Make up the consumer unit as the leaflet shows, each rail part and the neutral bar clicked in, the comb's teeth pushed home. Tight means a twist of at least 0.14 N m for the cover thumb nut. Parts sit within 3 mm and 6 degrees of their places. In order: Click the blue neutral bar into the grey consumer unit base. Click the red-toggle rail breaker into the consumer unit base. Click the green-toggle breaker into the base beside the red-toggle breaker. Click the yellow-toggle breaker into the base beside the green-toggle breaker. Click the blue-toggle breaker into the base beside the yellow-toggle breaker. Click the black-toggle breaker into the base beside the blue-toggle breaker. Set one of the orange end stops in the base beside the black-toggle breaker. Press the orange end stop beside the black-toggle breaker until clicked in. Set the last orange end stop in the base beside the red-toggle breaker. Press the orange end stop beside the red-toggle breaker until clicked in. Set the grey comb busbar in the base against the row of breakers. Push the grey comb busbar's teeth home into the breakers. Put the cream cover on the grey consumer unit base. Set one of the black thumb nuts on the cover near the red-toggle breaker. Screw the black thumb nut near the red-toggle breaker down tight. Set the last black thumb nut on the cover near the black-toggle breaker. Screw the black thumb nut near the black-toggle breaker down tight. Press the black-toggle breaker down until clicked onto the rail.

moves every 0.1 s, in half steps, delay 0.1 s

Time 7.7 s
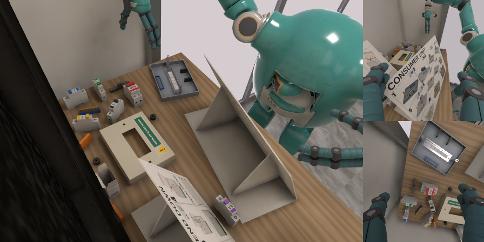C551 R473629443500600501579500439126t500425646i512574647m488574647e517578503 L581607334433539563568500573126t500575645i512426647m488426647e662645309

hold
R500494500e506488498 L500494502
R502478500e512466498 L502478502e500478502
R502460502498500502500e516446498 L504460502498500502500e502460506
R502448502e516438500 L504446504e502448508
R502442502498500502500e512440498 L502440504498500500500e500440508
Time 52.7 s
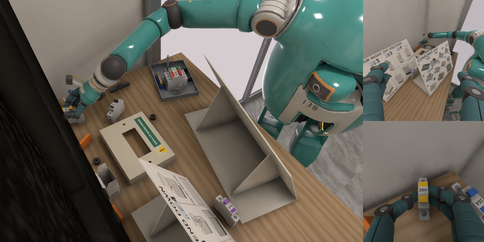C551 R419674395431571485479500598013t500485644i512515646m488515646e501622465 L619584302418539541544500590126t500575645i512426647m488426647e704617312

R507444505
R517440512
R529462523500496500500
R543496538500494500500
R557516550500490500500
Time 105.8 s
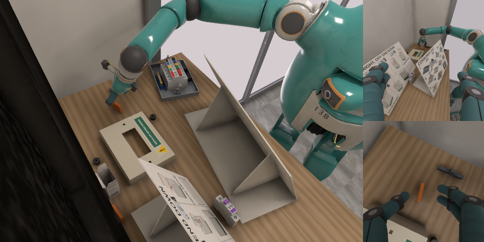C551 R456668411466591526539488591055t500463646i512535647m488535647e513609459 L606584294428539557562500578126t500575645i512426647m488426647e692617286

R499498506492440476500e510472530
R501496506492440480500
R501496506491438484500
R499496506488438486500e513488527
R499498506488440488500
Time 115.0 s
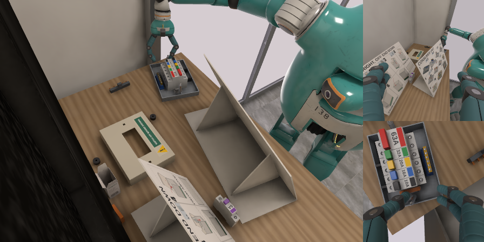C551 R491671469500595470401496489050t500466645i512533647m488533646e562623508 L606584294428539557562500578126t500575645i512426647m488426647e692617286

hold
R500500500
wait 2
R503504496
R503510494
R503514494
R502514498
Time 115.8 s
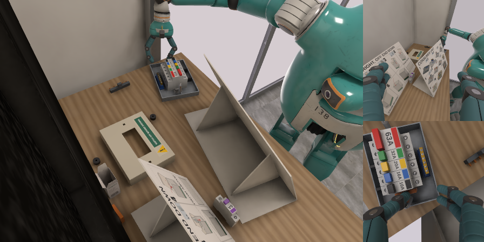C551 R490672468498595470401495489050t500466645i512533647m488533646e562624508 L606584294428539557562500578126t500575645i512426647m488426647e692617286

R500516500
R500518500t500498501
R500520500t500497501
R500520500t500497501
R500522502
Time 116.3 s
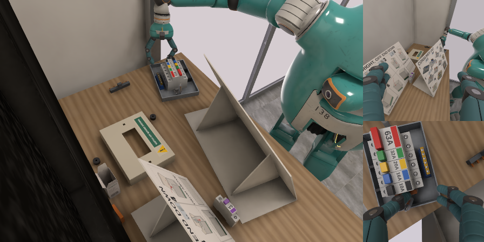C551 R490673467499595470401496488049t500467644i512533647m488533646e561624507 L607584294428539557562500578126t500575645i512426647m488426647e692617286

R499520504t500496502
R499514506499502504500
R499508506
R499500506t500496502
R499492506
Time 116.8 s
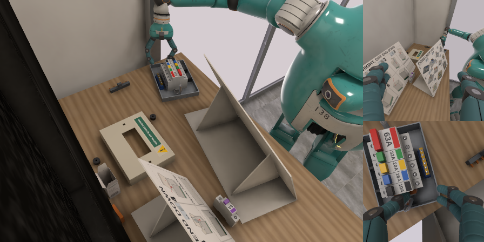C551 R490673467499595470401496489050t500466645i512533647m488533646e561624507 L607584294428539558562500578126t500575645i512426647m488426647e692617286

hold
R502496500t500501500
Rt500502499
Rt500503499
R500496502t500502499
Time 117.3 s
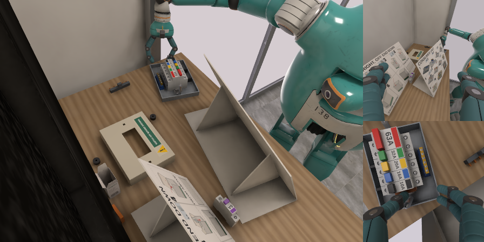C551 R490672467498595470401494489053t500464646i512533647m488533646e562624508 L607584294428539557562500578126t500575645i512426647m488426647e692617286

R500478502
R499464504e494496499
R500476502e493514493
Re496526489
R500500500t500502500i500498500m500499501e496530487
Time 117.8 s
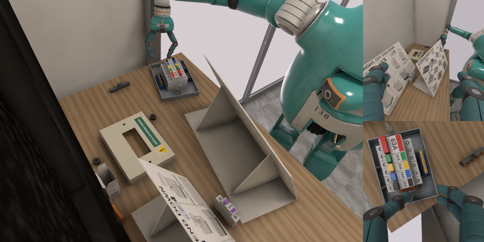C551 R490666468498595470401494489051t500466645i512533647m488533646e562624508 L607584294428539557562500578126t500575645i512426647m488426647e692617286

R500480498502498500500t500510500i500490500m500491501e493500497
R501450492504498501500t500512500i500488500m500489500e490452512
R502448466517498497500t500512500i500488500m500488500e472430509
R503464429531498496500t500502500i500498500m500498500
R502478403535508486500t500505499i500496499m500495499
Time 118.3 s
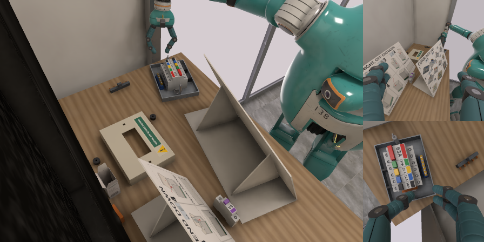C551 R490659465498597475401495488030t500476645i512523647m488524647e558619508 L607584295428539557562500578126t500575645i512426647m488426647e692617285

R501480390532522473500t500503500i500496500m500495500e388446434
R499478386525534466500t500504499i500497499m500497499e386448415
R500476382517546463500t500500501i500500501m500500501e401438410
R500478384507552463500t500501500i500499500m500499500
R498478382499554465500t500504499i500497499m500497499
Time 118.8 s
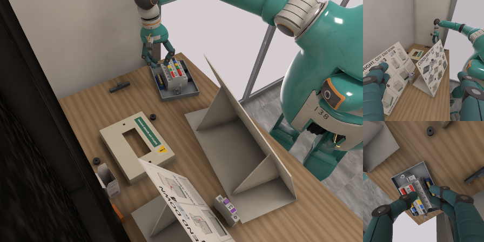C551 R491653436521598500403521513022t500480645i512519646m488519646e531602489 L606584294428540557562500578126t500575645i512426647m488426647e692617285

R496482381488554469500t500501500i500499500m500499500
R496488383476554475500t500503499i500497499m500497499
R494494383467552481500t500499500i500501500m500501500
R494502383460550486500t500499500i500500501m500500501
R494508383456550487500m500500501
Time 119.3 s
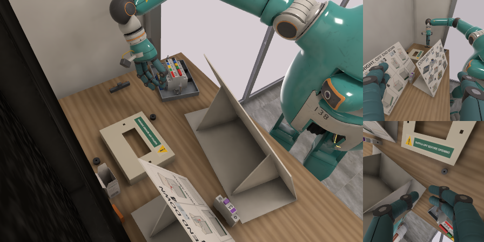C551 R491648403540587471430549551018t500483645i512517646m488518646e520592473 L606584294428539557562500578126t500575645i512426647m488426647e692617285

R492514382453550489500t500499501
R490520382454552485500
R488524382459552478500
R486528383467550469500
R483530387477550461500
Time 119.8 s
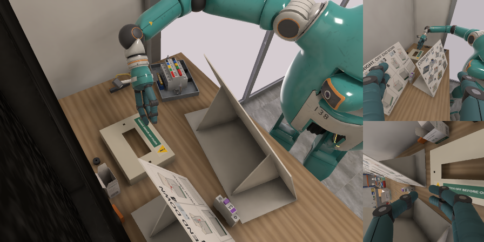C551 R488652370526561425465578552020t500481646i512518647m488518647e519611472 L606584294428539557562500578126t500575645i512426647m488426647e692617285

R480532392488548455500
R480528403499544453500
R480526413510540457500
R480524423517536463500
R482520435520534471500
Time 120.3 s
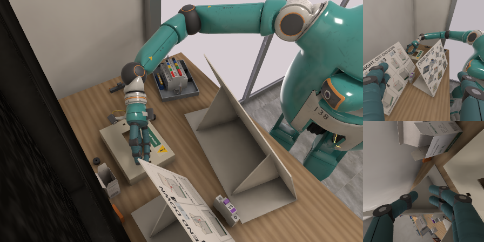C551 R482659342512550414522583551020t500481646i512518647m488518647e514621455 L606584294428540557562500578126t500575645i512426647m488426647e692617285

R482518446525532478500
R480514455527530485500
R480514457528530491500e488474437
R479514461531530496500e493478431
R480514464534530502500
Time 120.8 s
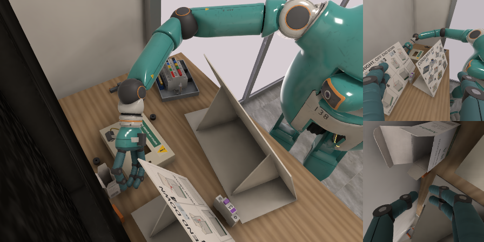C551 R476664327498567426552564557020t500481646i512518647m488518647e509614437 L606584294428539557562500578126t500575645i512426647m488426647e692617285

R480512468533526508500
R481512472532524512500
R486506479524518511500
R490504486517514509500
R493502495511508506500
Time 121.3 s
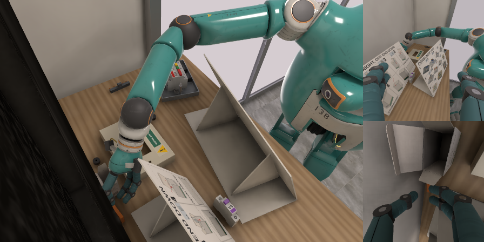C551 R471667319478584450561551560020t500481646i512518647m488518647e509609418 L606584294428539557562500578126t500575645i512426647m488426647e692617286

R498500498
hold
hold
hold
Re498490500
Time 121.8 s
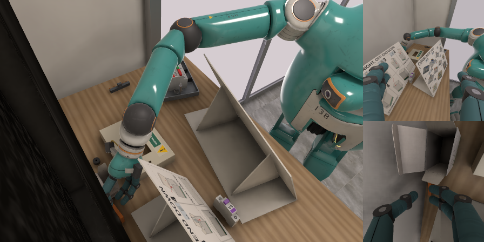C551 R470668319474586455562550561020t500481646i512518647m488518647e510609415 L606584294428539557562500578126t500575645i512426647m488426647e692617286

Re496476499
Re496468497
Re499466496
R500498498e501466494
Re501468492
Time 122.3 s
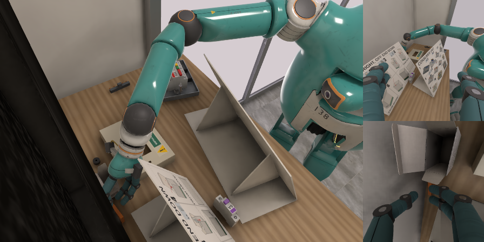C551 R470667319474586455561550561020t500481646i512518647m488518647e509603414 L606584294428539557562500578126t500575645i512426647m488426647e692617285

Re501470492
Re502470490
Re504470489
Re504476491
hold
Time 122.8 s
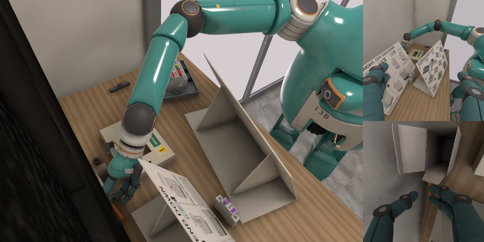C551 R470667319474586455562550561020t500481646i512518647m488518647e510594412 L606584294428539557562500578126t500575645i512426647m488426647e692617286

hold
hold
hold
hold
R502512498
R502524498
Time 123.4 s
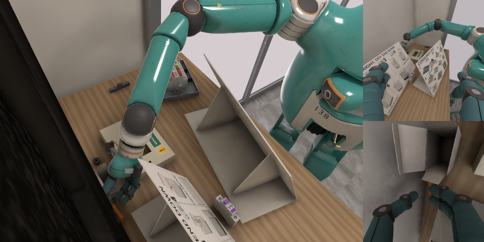C551 R470667319474586455562550561020t500481646i512518647m488518647e510593411 L606584294428539557562500578126t500575645i512426647m488426647e692617286

R501540496498500498500
R499550496
R497546495500500500500
R497534495
R499520496
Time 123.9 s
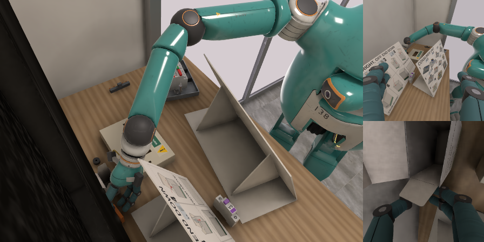C551 R470678318475586455562550561020t500481646i512518647m488518647e511599408 L606584294428539557562500578126t500575645i512426647m488426647e692617286

R500512498
R498504500
hold
R500500500
Rt500505500i500495500m500495500
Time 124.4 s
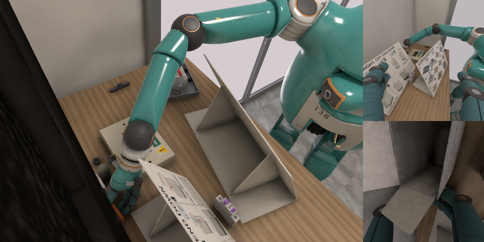C551 R469681317475586455562550561020t500481646i512518647m488518647e511601407 L606584294428539557562500578126t500575645i512426647m488426647e692617286

Ri500494500m500494500
Rt500505500i500494500
Rt500506500i500493500m500494500
Rt500505500i500493500m500494500
Rt500501499i500493499m500494499
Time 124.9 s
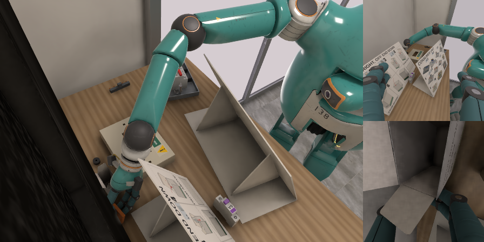C551 R470681317475586455562550561008t500487646i512512648m488512647e511601407 L606584294428539557562500578126t500575645i512426647m488426647e692617286

Rt500504498i500496498m500496498
Rt500509496i500493496m500494497
Rt500515494i500491495m500492496
Rt500514494m500491496
Ri500489495m500489495
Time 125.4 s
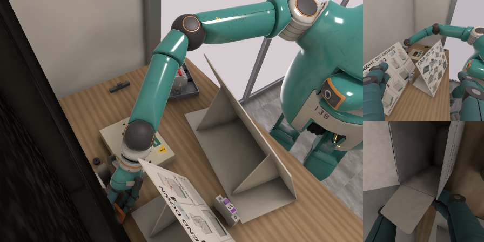C551 R470681317475586455562550561004t500489645i512510647m488510647e511601407 L606584294428539557562500578126t500575645i512426647m488426647e692617286

hold
hold
R500480500
R502458502498498498500
R510452512489492484500
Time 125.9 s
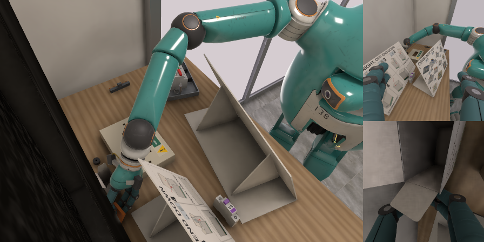C551 R470678317475586455562550561004t500489645i512510647m488510647e511600407 L606584294428539557562500578126t500575645i512426647m488426647e692617286

R518458524479486470500
R520458536469480459500
R522454543462474456500
R519454552453474458500
R511458561448478462500
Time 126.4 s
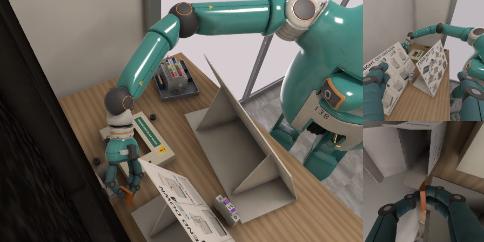C551 R476665325511573433567544559004t500489645i512510647m488510647e508602423 L606584294428539557562500578126t500575645i512426647m488426647e692617286

R496466577447486470500
R482478586449500480500
R465492587463520493500
R454504583478538500500
R452510572489552502500
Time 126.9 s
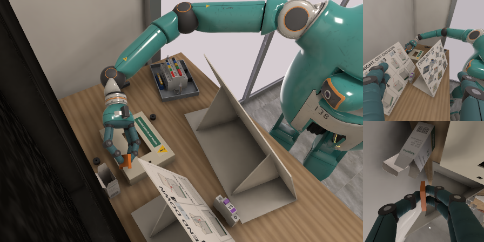C551 R471658346518537409576553537004t500489645i512510647m488510647e511614446 L606584294428539557562500578126t500575645i512426647m488426647e692617286

R452512562498562502500
R455510553500566500500
R460512549500568498500
R466512549499568496500
R468508549497570495500
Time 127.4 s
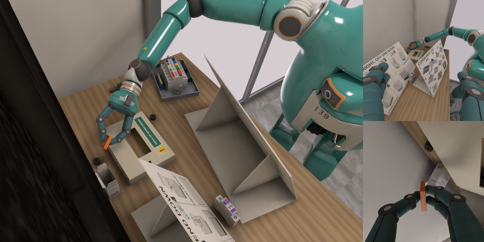C551 R458661362463534414583554486004t500489645i512510647m488510647e518612468 L606584294428539557562500578126t500575645i512426647m488426647e692617286

R472504552499572496500e534578525
R477500555499572496500e529576510
R484502560504570491500e516554493
R490500563509568485500
R499500569515560474500
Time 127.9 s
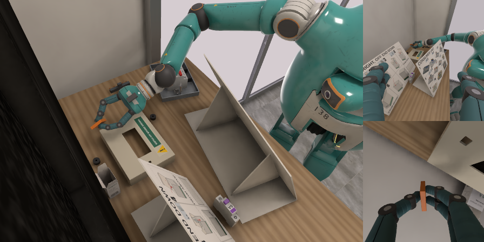C551 R451661378420539454560550438004t500489645i512510647m488510647e525628474 L606584294428539557562500578126t500575645i512426647m488426647e692617285

R507508573522550461500
R513508572522538447500
R515514570520524437500
R516518568515512432500e489454502
R518520565509502432500
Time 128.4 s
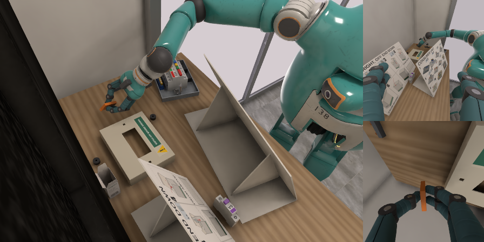C551 R454665399437578493555538426004t500489645i512510647m488510647e520618471 L606584294428539557562500578126t500575645i512426647m488426647e692617286

R520524565501492433500
R519524563496488438500
R517524550492486456500
R515520538493486472500
R510510522497492485500
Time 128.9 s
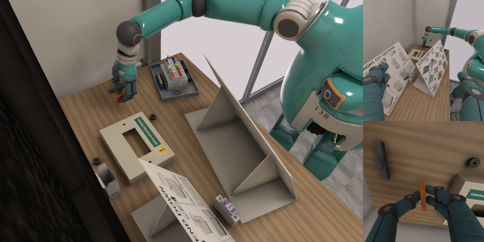C551 R461672415486598489573503432004t500489645i512510647m488510647e521614474 L606584294428539557562500578126t500575645i512426647m488426647e692617286

R503502507
hold
hold
R498510498502500502500
R496518497
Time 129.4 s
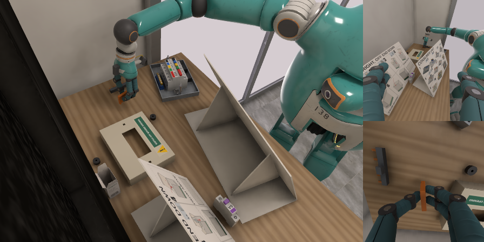C551 R462673417490599488575500434004t500489645i512510647m488510647e522615475 L606584294428539557562500578126t500575645i512426647m488426647e692617286

R497520495502500500500
R497518495502500500500
R498520498
R500522500
R500520502
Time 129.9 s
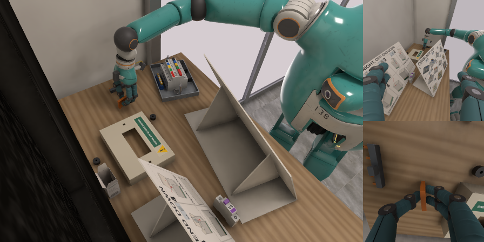C551 R461679416490599490575501434004t500489645i512510647m488510647e521617473 L606584294428539557562500578126t500575645i512426647m488426647e692617286

R500514500500500502500
R500510500
R500508500
hold
hold
R498502500
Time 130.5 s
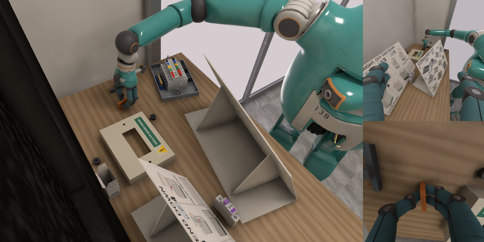C551 R461681416488599489575502434004t500489645i512510647m488510647e522619473 L607584294428539557562500578126t500575645i512426647m488426647e692617286

hold
R500502500
hold
R500500500
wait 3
Rt500511496
Rt500505498i500495498m500494498
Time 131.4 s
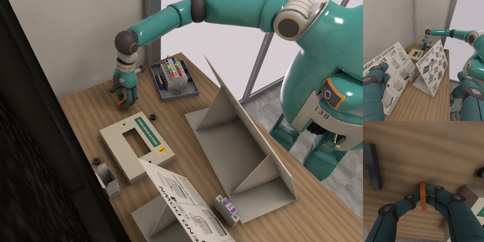C551 R461681416489599490575502434004t500489645i512510647m488510647e522619473 L606584294428539557562500578126t500575645i512426647m488426647e692617286

Rt500499500i500501500m500501500
Rt500499500i500502500m500502500
Rt500498500i500503500m500503500
Rt500497500i500504500m500504500
Rt500494500i500506500m500506500
